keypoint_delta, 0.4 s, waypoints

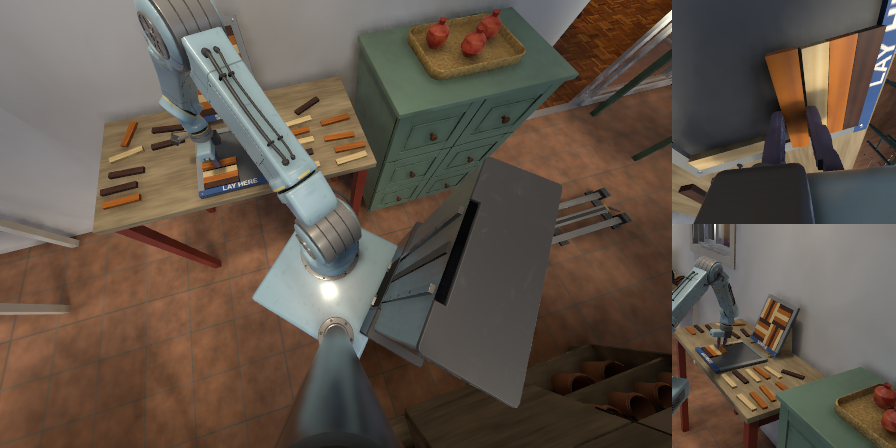R -415 644 500, 5 98 -17, 28 -17 -94, 22. Camera 685, 0 93 37, 100 0 0

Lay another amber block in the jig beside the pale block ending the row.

R498508493505497480493505522
